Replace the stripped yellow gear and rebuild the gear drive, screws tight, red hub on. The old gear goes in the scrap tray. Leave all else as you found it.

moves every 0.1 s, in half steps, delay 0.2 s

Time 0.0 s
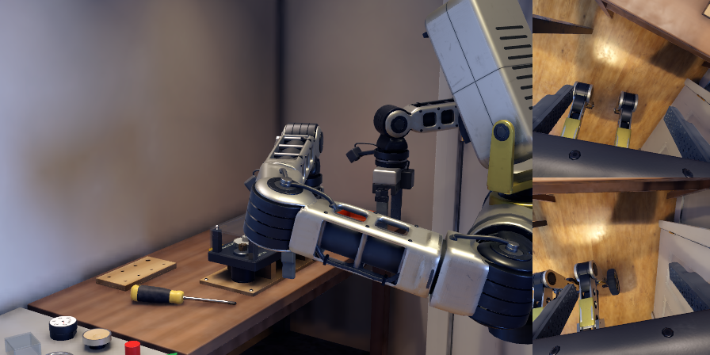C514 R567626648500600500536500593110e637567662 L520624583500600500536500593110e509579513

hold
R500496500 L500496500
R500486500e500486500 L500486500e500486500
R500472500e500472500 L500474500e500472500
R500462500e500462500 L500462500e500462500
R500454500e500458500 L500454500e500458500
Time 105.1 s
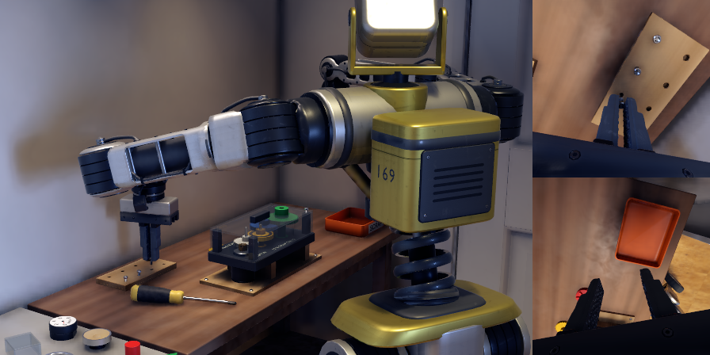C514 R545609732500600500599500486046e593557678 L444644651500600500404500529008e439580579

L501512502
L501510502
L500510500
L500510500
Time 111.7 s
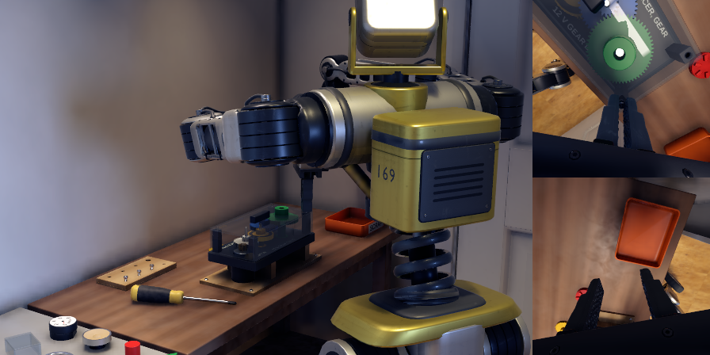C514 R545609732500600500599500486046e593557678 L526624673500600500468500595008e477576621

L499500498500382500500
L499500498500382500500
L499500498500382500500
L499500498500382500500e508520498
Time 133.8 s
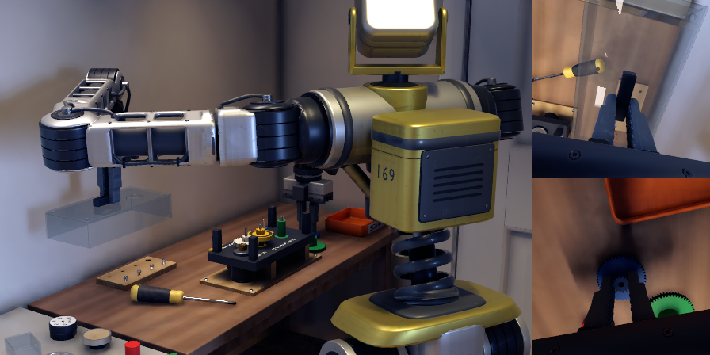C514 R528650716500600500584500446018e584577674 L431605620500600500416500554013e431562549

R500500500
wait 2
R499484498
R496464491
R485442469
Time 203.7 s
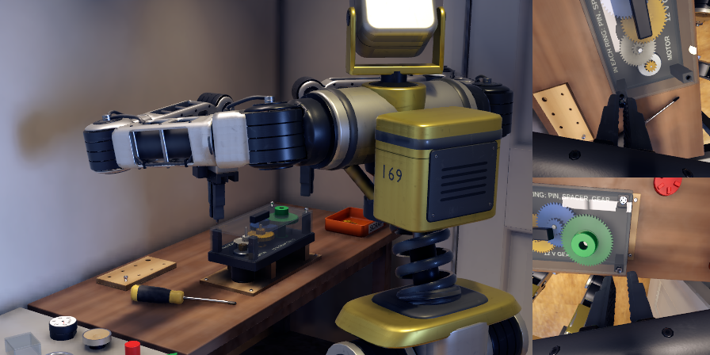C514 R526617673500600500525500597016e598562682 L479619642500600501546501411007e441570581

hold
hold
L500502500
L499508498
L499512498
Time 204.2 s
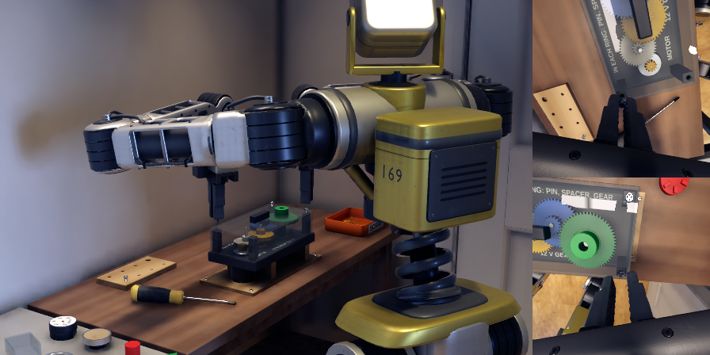C514 R526619673500600500525500597016e597562682 L479619642500600501546501411007e441570581

L499512498
L498510501
L498510501
L500512500
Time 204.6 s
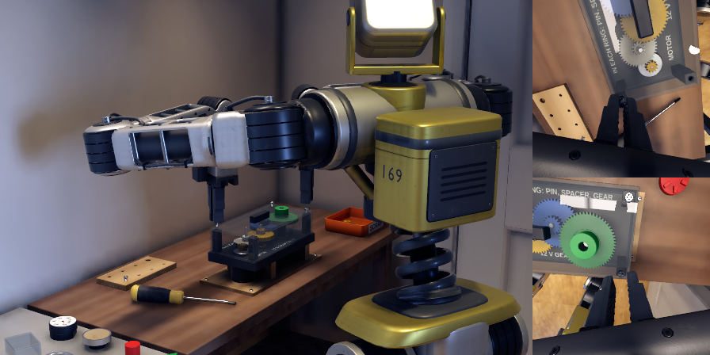C514 R526619673500600500525500597016e597562682 L479622642500600501546500411007e441571581

L502512499
L500508500
hold
L500502500
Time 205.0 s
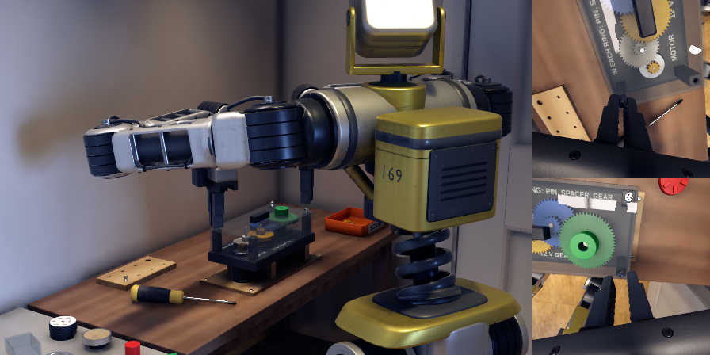C514 R526619673500600500525500597016e597562682 L479624642500600501546500411008e441572581

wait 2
R498510501
R498520501
R499522502
R498520501
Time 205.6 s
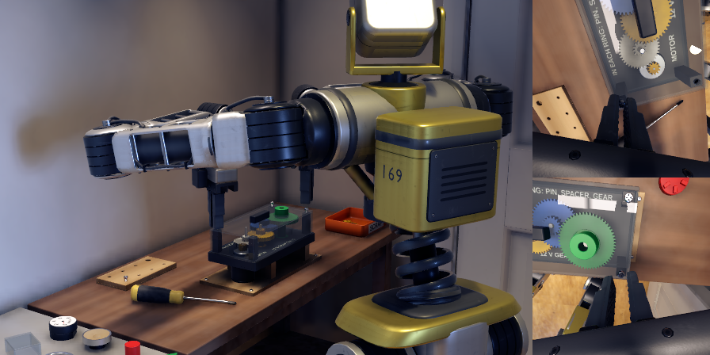C514 R526621673500600500525500597016e597563682 L479624642500600501546501411008e441572581

R500514500
R500504500500500500484
hold
hold
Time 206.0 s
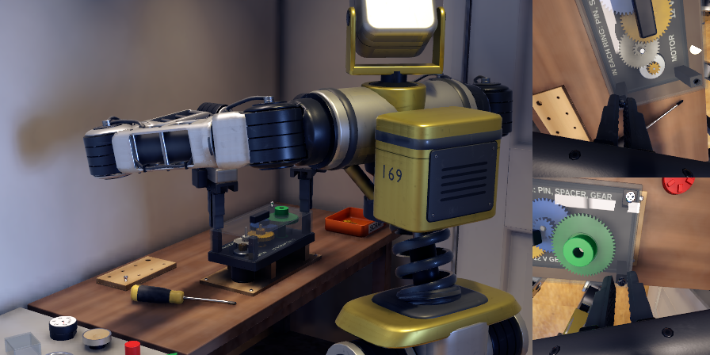C514 R525624673500600500526500597016e597565682 L479624642500600501546501411008e441572581

hold
R500500500500508500500 L500502500500508500500
R500500500500548500500 L500502500500550500500
R500500500500592500500 L500502500500594500500
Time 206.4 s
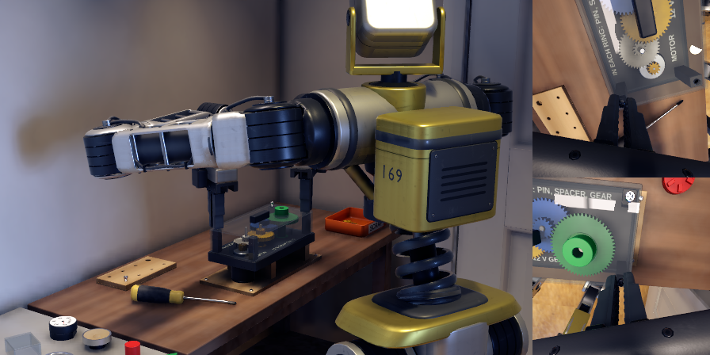C514 R525624673500600500526500596008e597565682 L479624642500600501546501411008e441572581

R500500500500614500500 L500502500498614501500
R500500500500618500500e500498500 L500502500498618501500e499486504
R500500500500618500500 L500502500500618500500
R500500500500618500500 L500502500500616500500
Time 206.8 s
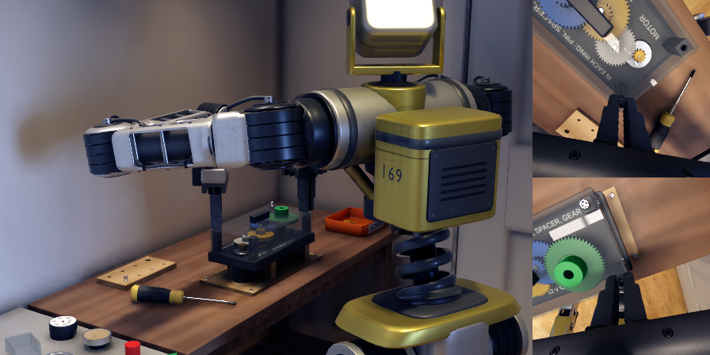C514 R526624673500600500582500557008e597565682 L479624642500600500478500403008e441570581

R498500501500618500500 L500502500500618500500
R498500501500618500500 L500502500500618500500
R498500501500618500500 L500502500500618500500
R498500501500618500500 L500502500500618500500
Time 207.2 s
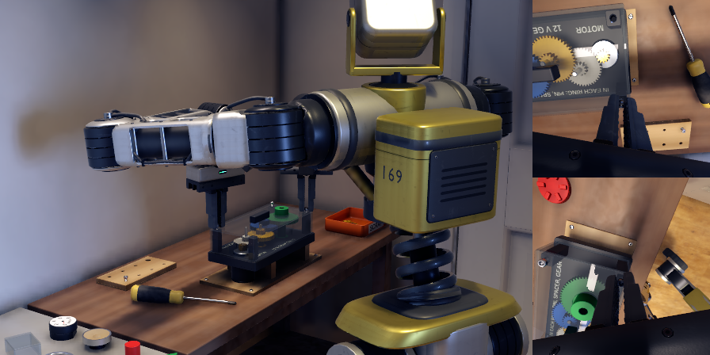C514 R526624673500600500596500472008e597566682 L479624642500600500410500457008e441569581

R498500501500618500500 L500502500500618500500
R498500501500618500500 L499502498500618500500
R498500501500618500500 L499502498500618500500e501490502
R498500501500618500500 L499502498500618500500
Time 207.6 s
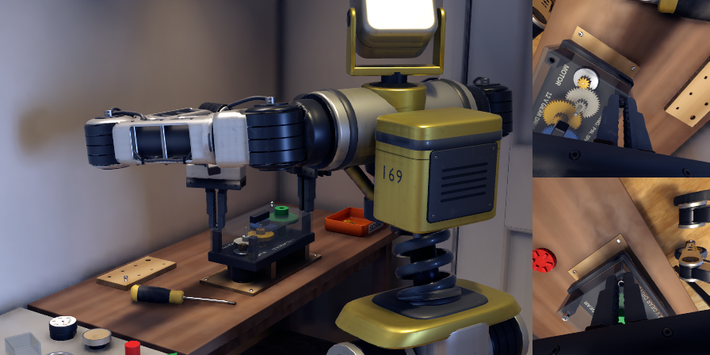C514 R526624673500600500538500408008e597568682 L480624642500600500410500543008e441568582

R498500501500618500500 L499502498500618500500
R498500501500618500500e498498501 L499502498500618500500
R498500501500618500500 L499502498500616500500
R498500501500618500500 L499502498500616500500
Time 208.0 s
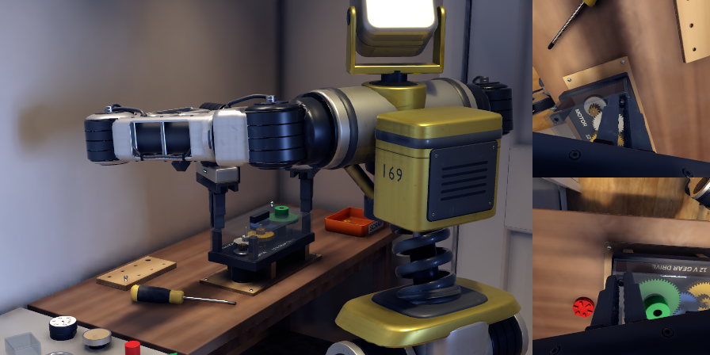C514 R526624673500600500452500412008e597568682 L480624642500600500478500597008e440567582

R498500501500618500500 L499502498500618500500
R498500501500618500500 L498502499500618500500e501490502
R498500501500618500500 L498502499501618502500
R499500502500618500500 L498502499501618502500
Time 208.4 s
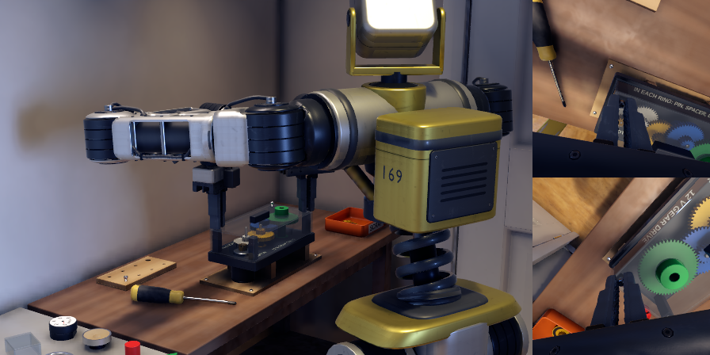C514 R526624673500600500401500483008e597570682 L480624642500600500562500579008e440566581

R499500502500618500500 L498502501500618500500
R499500502500610500500 L498502501498610501500
R499500502500570500500 L498502501500568500500
L500502500500524500500
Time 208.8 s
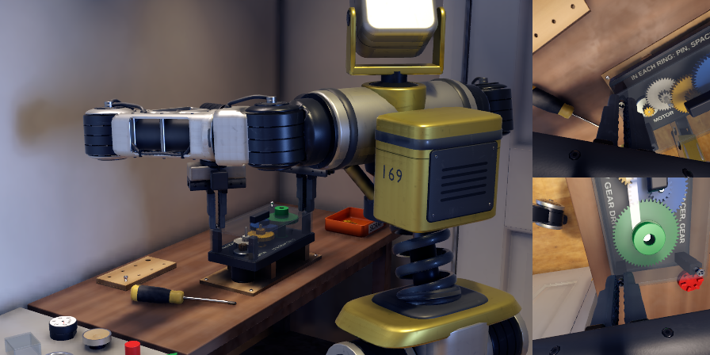C514 R526624673500600500425500566008e597572682 L479624642500600500600500502008e440565581

R498500501500504500500
hold
hold
R499500502500498500510 L500502500500500500510
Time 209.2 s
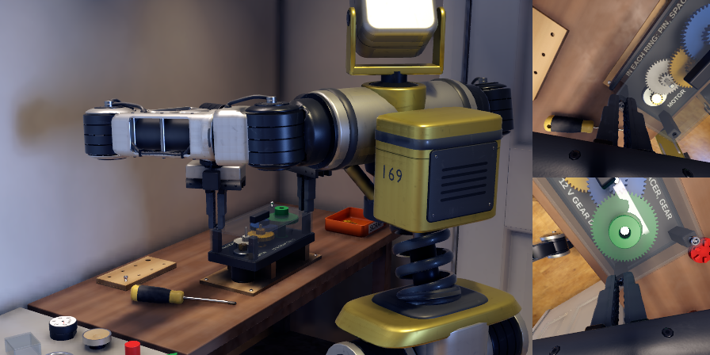C514 R525624673500600500440500580008e597572681 L479624642500600500598500481008e440565581

R499500502500498500505 L500502500500500500505
R500500500
hold
R502500499500492500500 L500502500500490500500
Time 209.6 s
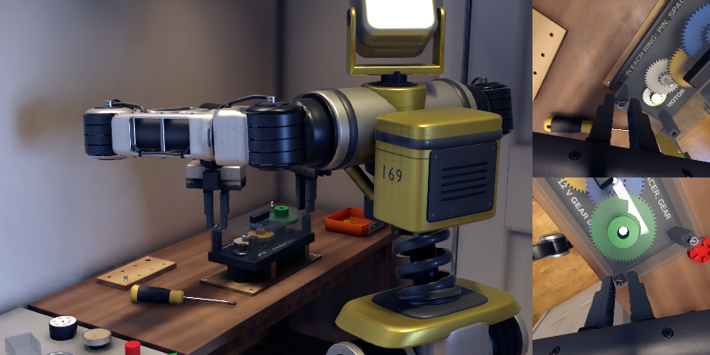C514 R525624673500600500440500580013e597572681 L479624642500600500598500481013e440565581

R500500500500450500500 L500502500500450500500
R500500500500406500500 L500502500500406500500
R500500500500386500500 L501502502500384500500e501498502
R500500500500382500500 L501500504500380500500
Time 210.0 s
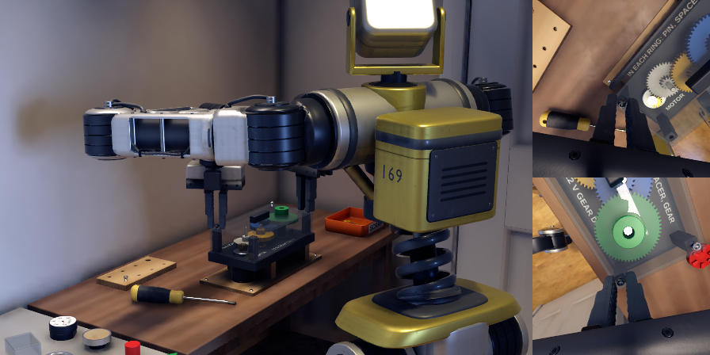C514 R525624673500600500421500561013e597571682 L479624642500600500600500507012e440565581

R500500500500382500500 L501500504500382500500
R500500500500382500500 L499500502500382500500
R500500500500382500500e501484502 L498500501500382500500
R500500500500382500500 L500500500500382500500
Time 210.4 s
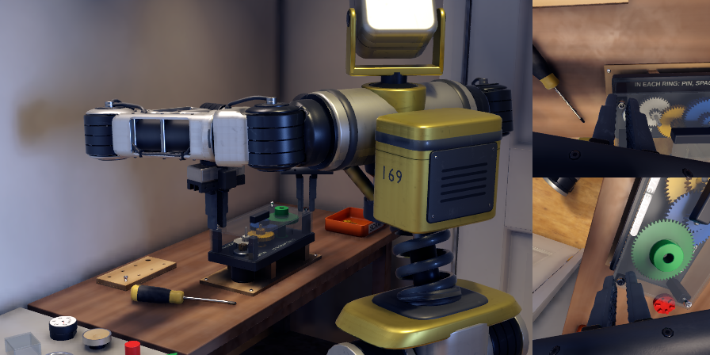C514 R525624673500600500403500477013e597570682 L479624642500600500557500582013e440566582

R500500500500382500500 L500500500500382500500
R500500500500382500500 L500500500500382500500
R500500500500382500500 L500500500501382502500
R500500500500382500500 L500500500501382502500
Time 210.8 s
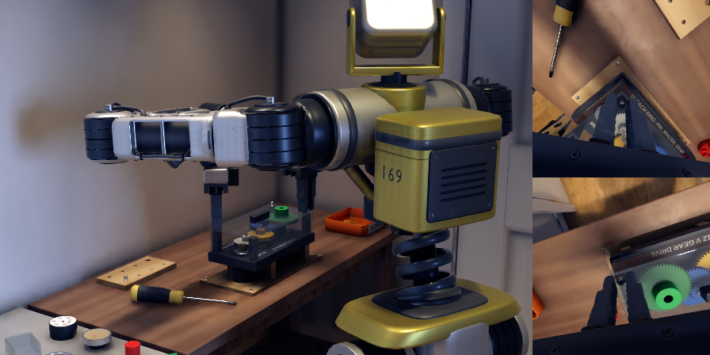C514 R525624673500600500457500410013e597568682 L479624642500600500471500596013e440567581

R500500500500384500500 L500500500500382500500
R500500500500384500500 L500500500500382500500e500500500
R500500500500382500500 L500500500500382500500
R500500500500382500500 L500500500500382500500
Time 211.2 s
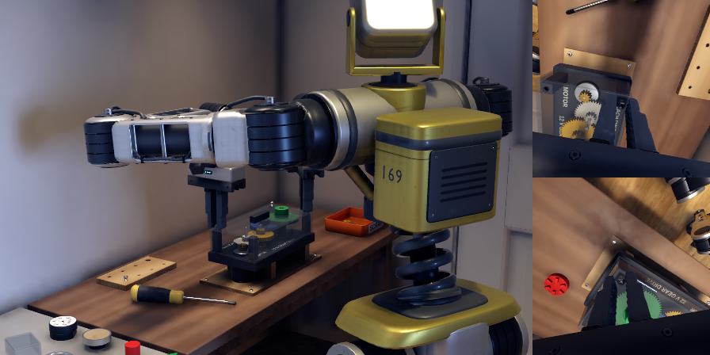C514 R525624673500600500543500410013e597567682 L479624642500600500407500537013e441568581

R500500500500382500500 L500500500500382500500
R500500500500382500500 L500500500500382500500
R500500500499382498500 L500500500500382500500
R500500500499382498500 L500500500500382500500
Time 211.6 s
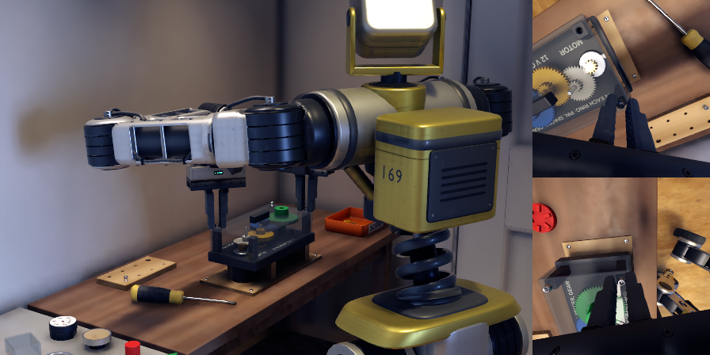C514 R525624673500600501598501478013e597566682 L479624642500600500413500451013e441569581

R500500500500382500500 L500500500500384500500
R500500500500382500500 L500502500500384500500e500500500
R500500500500382500500 L500500500500382500500
R498500501500390500487e498492501 L500500500500390500487
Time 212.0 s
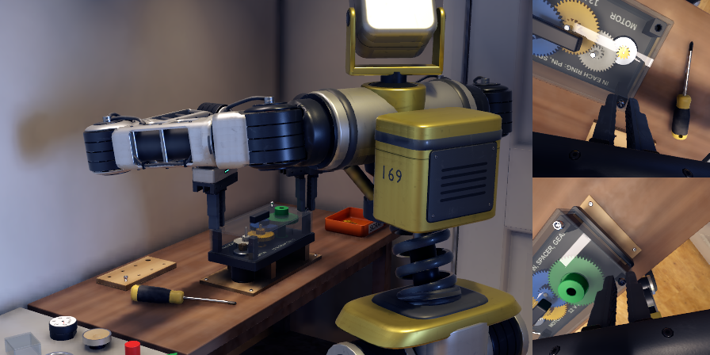C514 R525624673500600500578500563013e597565682 L479624642500600500484500401013e441571581

R501500502500432500500 L500500500500432500500
R500500500500476500500 L502500499500476500500
hold
R500500500500508500500 L500500500500508500500
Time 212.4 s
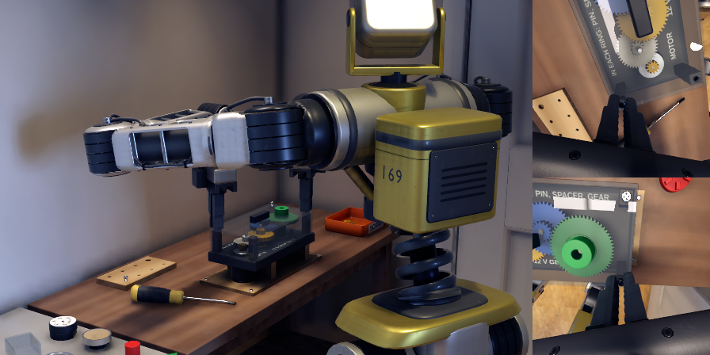C514 R525624673500600500525500597008e597564682 L479624642500600501546500411008e441571581

R500500500500550500500 L500500500500550500500
R500500500500596500500 L500500500500596500500
R500500500500614500500 L502500499500614500500
R500500500500618500500 L502500499500616500500
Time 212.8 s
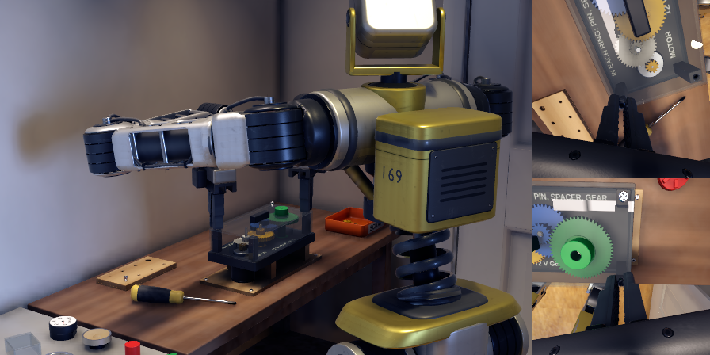C514 R525624673500600500549500587008e597565682 L479624642500600500522500402008e441571581

R500500500500618500500 L502500499500618500500
R500500500500618500500e500500500 L502500499500618500500
R500500500500618500500 L502500499500618500500
R500500500500618500500 L501500498500618500500
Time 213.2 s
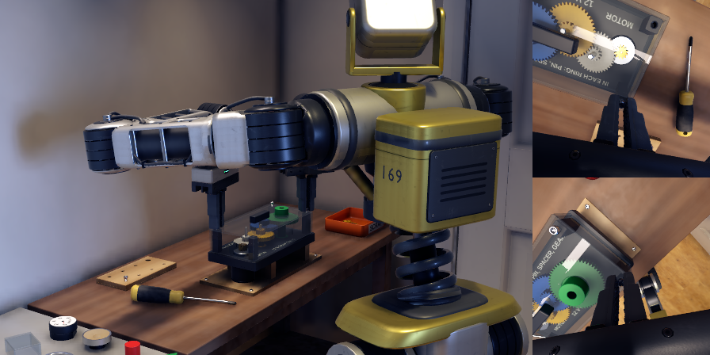C514 R526624673500600500599500516008e597566682 L479624642500600500438500421008e441570581

R498500501500618500500 L499500498500618500500
R498500501500618500500 L499500498500620500500
R498500501500618500500 L499500498500620500500e498486499
R498500501500618500500 L499500498500618500500
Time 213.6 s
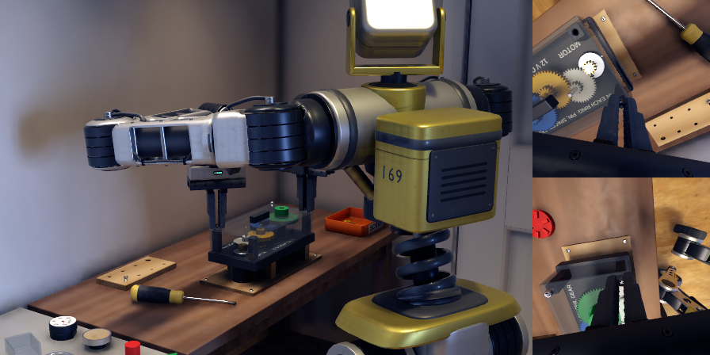C514 R526624673500600500574500433008e597567682 L479624642500600500400500499008e441569581

R498500501500618500500 L499500498500618500500
R498500501502618499500e500500500 L499500498500618500500
R498500501502618499500 L498500499500618500500
R498500501502618501500 L498500499500618500500
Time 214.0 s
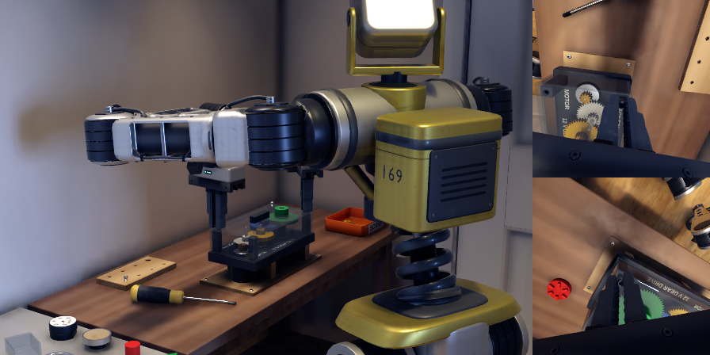C514 R526624673501600499494499400008e597568682 L480624642500600500437500578008e441567582

R498500501501618502500 L498500499500618500500
R498500501500618500500 L498500499500618500500
R499500502500618500500 L498502501500618500500
R499500502500618500500 L498502501500618500500
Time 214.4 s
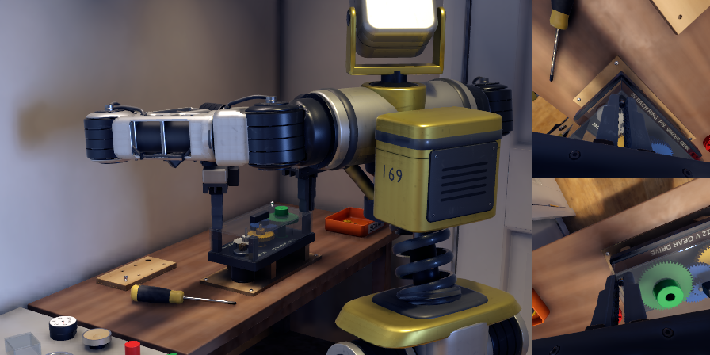C514 R526624673500600500418500442008e597570682 L480624642500600500522500598008e440566582

R499500502500618500500e500500500 L498502501500618500500
R499500502500618500500 L498502501500618500500
R499500502502618499500 L498502501500618500500
R499500502500610500500 L498502501500610500500e501492502
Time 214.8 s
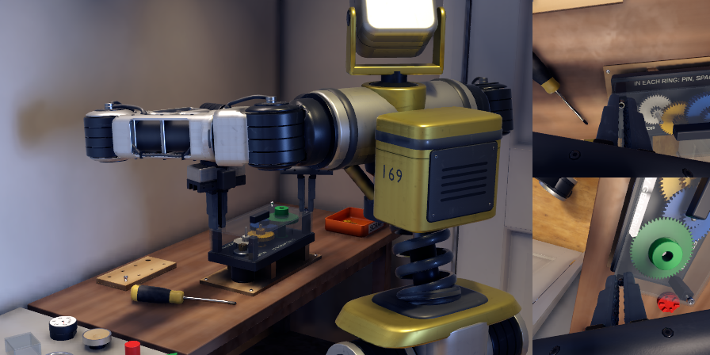C514 R526624673500600499404500528008e597571682 L480624642500600500590500544008e440565582

R499500502500568500500 L498502501500568500500
R501500502500524500500
hold
L501502502500500500500
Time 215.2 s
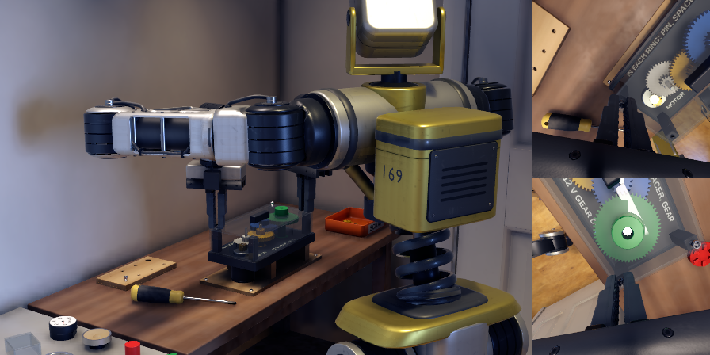C514 R525624673500600500439500580008e597572682 L479624642500600500598500482008e440564582

R501500502500498500510 L501502502500500500510
R501500502500498500505 L501502502500500500505
hold
L500502500
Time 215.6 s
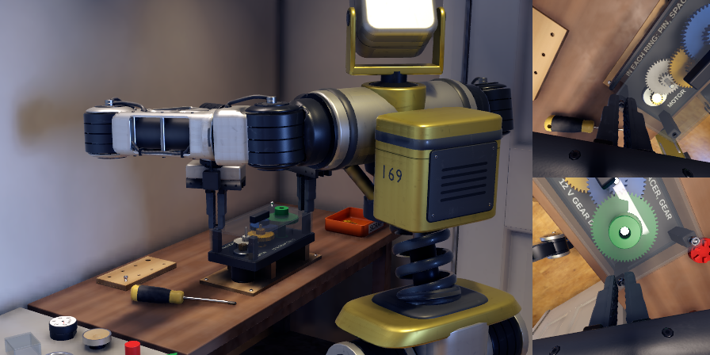C514 R526624673500600500440500580018e597572682 L479624642500600500598500481015e440564582

R499500498500492500500 L500502500500490500500
R500500500500450500500 L500502500500450500500
R498500501500406500500 L500502500500406500500
R500500500500388500500 L500500500500384500500
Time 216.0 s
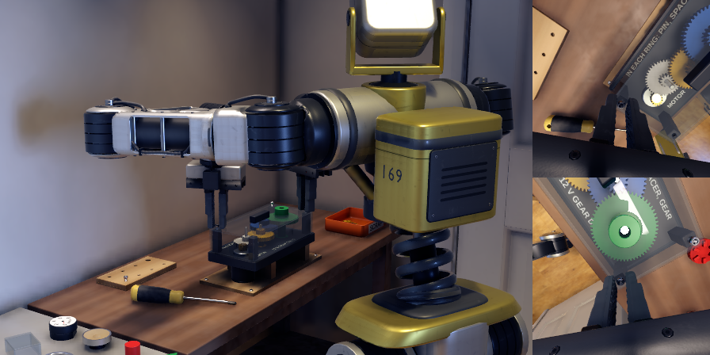C514 R526624673500600500434500575013e597572682 L479624642500600500599500489012e440564582

R500500500500382500500 L500500500500380500500
R500500500500382500500 L500500500500382500500
R500500500500382500500 L500500500500382500500e500500500
R500500500500382500500 L500500500500382500500
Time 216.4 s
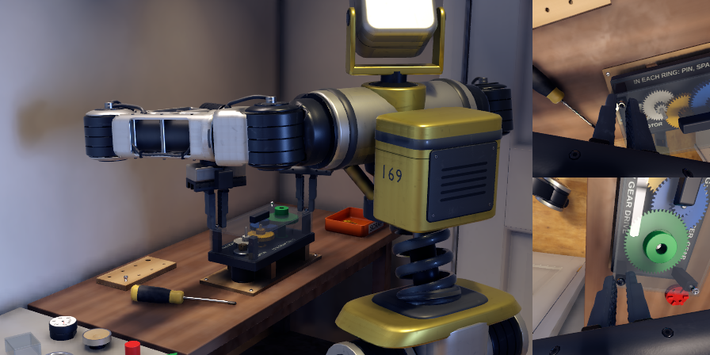C514 R525624673500600499400500499013e597570682 L479624642500600500574500568013e440566582

R500498500500382500500 L500500500500382500500
R500500500500382500500 L500500500500382500500
R500500500500382500500 L500500500500382500500
R500500500500382500500 L500500500500382500500
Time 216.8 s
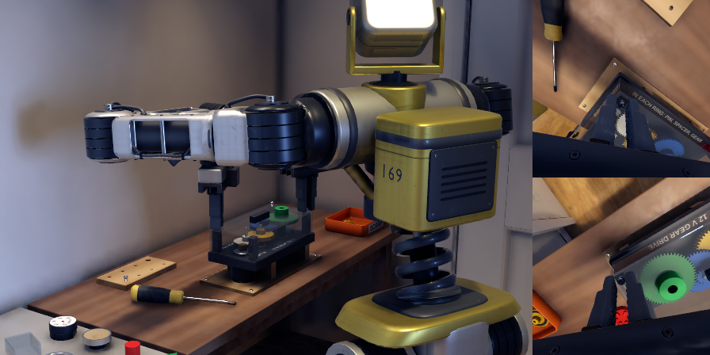C514 R525624673500600500438500421013e597569682 L479624642500600500493500600013e440567581

R500500500500382500500 L500500500500382500500e500500500
R500500500500382500500 L500500500500382500500
R500500500500382500500 L500500500500382500500
R500500500498382501500e502488501 L500500500500384500500
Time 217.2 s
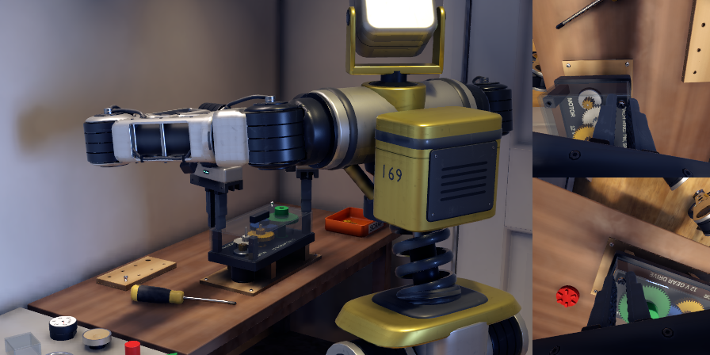C514 R525624673501600500523500403013e597568682 L479624642500600500418500557013e440567581

R500500500498382501500 L500500500500384500500
R500500500500384500500 L500500500500382500500
R500500500500384500500 L500500500500382500500
R500500500500382500500 L500500500498382501500
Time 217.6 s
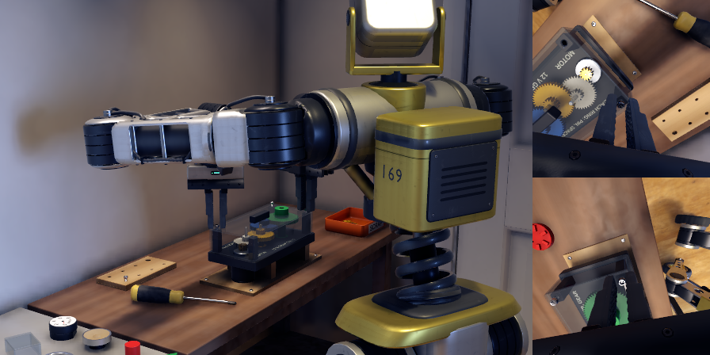C514 R525624673500600500590500457013e597566682 L479624642501600500404501472013e441569581

R500500500500382500500 L500500500500382500500e501498502
R500500500500382500500 L501500502500382500500
R500500500500382500500 L500500500500382500500
R500500500500382500500 L500500500500382500500
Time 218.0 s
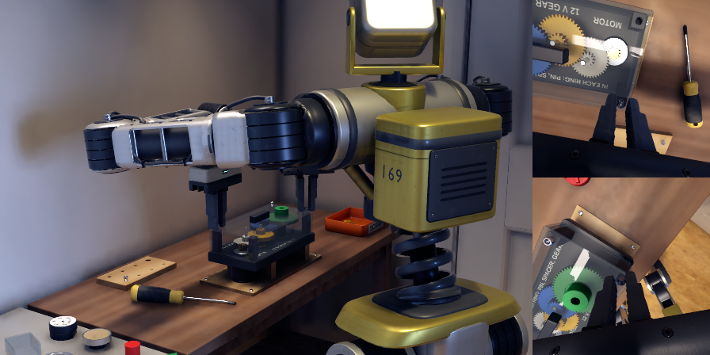C514 R525624673500600500590500543013e597565682 L479624642500600500462500407013e441570581

R500500500500390500487 L500500500500390500487
R500500500500432500500 L500502500500432500500
R500500500500476500500 L500500500500476500500
hold
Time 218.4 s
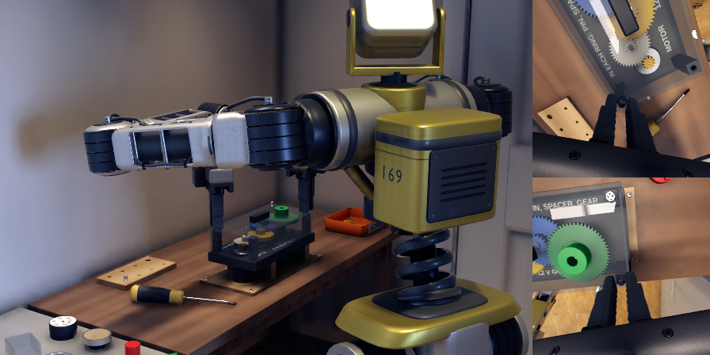C514 R525624673500600500529500596008e597565682 L479624642500600500543500410008e441572581

R500500500500508500500 L500500500500510500500
R500500500500550500500e500496500 L500502500500550500500
R500500500500596500500 L500502500500594500500
R500500500500614500500 L500502500500614500500
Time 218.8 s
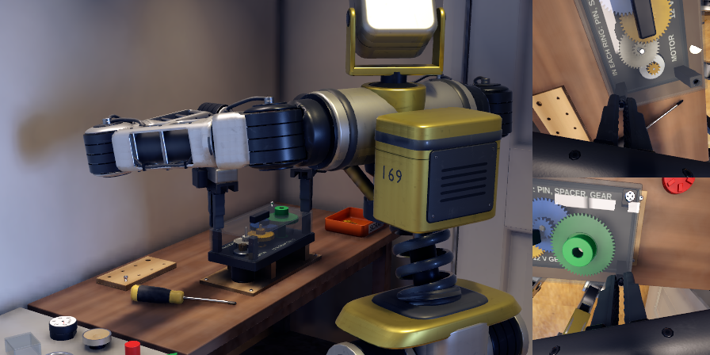C514 R525624673500600500532500595008e597565682 L479624642500600500539500408008e441571581

R500500500500616500500 L500502500500618500500
R500500500500618500500 L502502499500618500500
R498500501500618500500 L502502499500618500500
R498500501500618500500e498496501 L502502499500618500500
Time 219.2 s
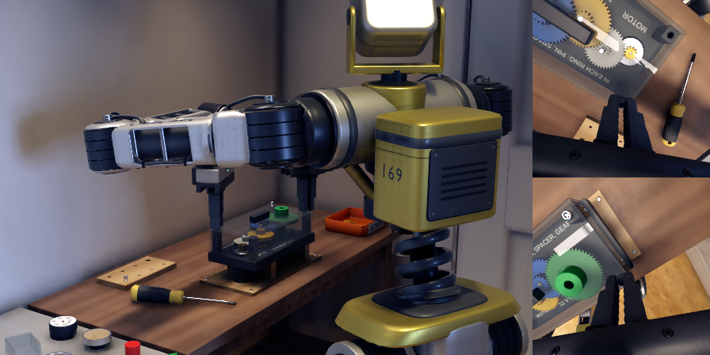C514 R526624673500600500592500538008e597566682 L479624642500600500457500410008e441570581

R498500501500618500500 L499502498500618500500
R498500501500618500500 L499502498500618500500
R498500501500618500500 L499502498500618500500e501488504
R498500501500618500500 L499502498500618500500
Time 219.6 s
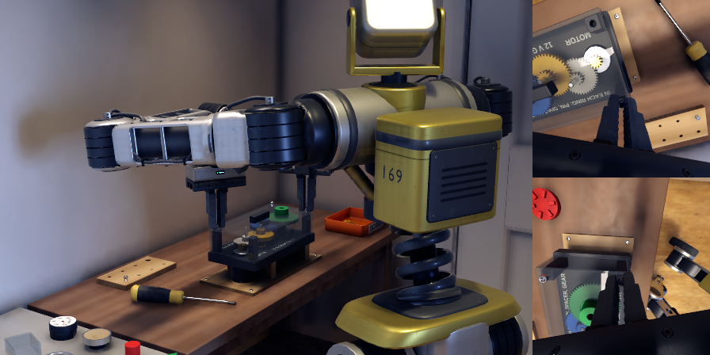C514 R526624673500600500587500451008e597566682 L479624642500600500403500478008e441569581

R498500501500618500500 L499502498500618500500
R498500501502618499500 L499502498498618501500
R498500501502618499500 L499502498499618502500
R498500501501618502500 L498502499500618500500
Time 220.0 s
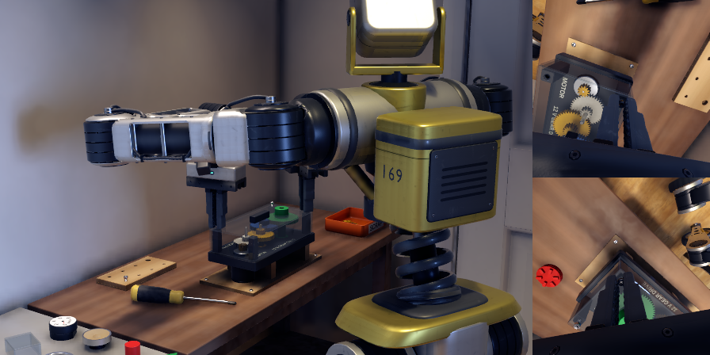C514 R526624673501600500516499401008e597567682 L480624642500600500422500562008e441567582

R498500501501618502500 L498502499500618500500
R498500501500618500500 L498502499500616500500
R498500501500618500500 L498502499500616500500
R498500501500618500500 L498502501500618500500
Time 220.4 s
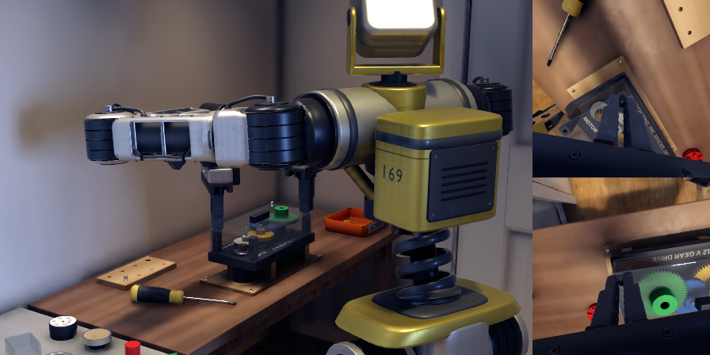C514 R526624673500600500433500426008e597569682 L480624642500600500500500600008e440567581

R498500501500618500500 L498502501500618500500e501488504
R498500501500618500500e500500500 L498502501500618500500
R498500501500618500500 L498502501500618500500
R498500501500618500500 L498502501500618500500
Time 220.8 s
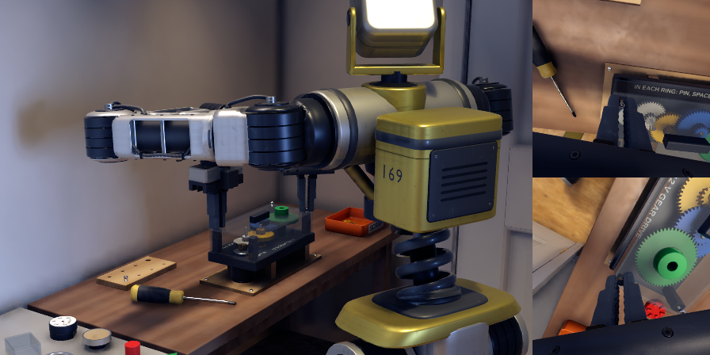C514 R526624673500600500400500506008e597570682 L480624642500600500578500563008e440565582

R498500501500610500500 L498502501500610500500
R498500501500568500500 L498502501500570500500
hold
R498500501500504500500
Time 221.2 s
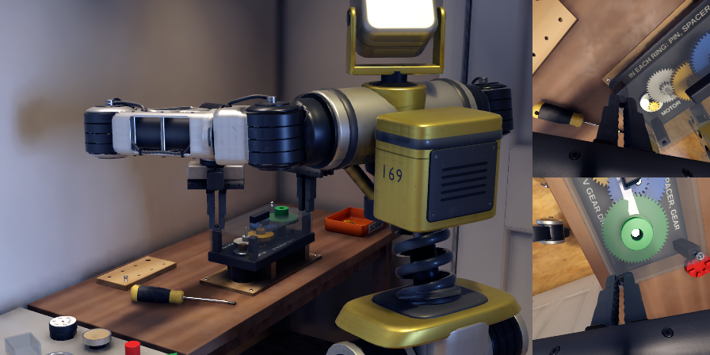C514 R526624673500600500436500577008e597572682 L479624642500600500599500486008e440564582

hold
hold
R498500501500498500510 L501502502500500500510
R498500501500498500505 L501502502500500500505
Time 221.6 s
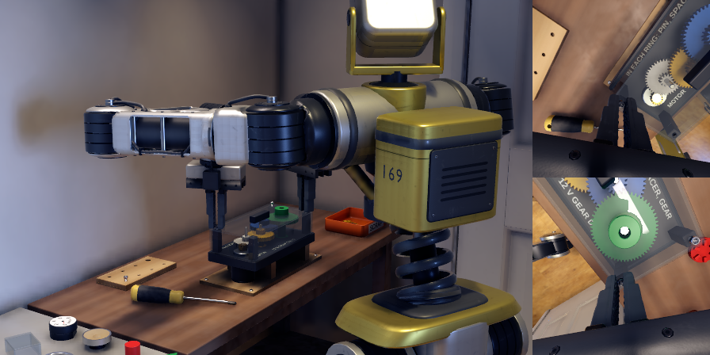C514 R526624673500600500440500580008e597572681 L479624642500600500598500481008e440564582

hold
L498502501
R502500501500492500500 L498502501500490500500
R502500499500450500500 L498502501500448500500
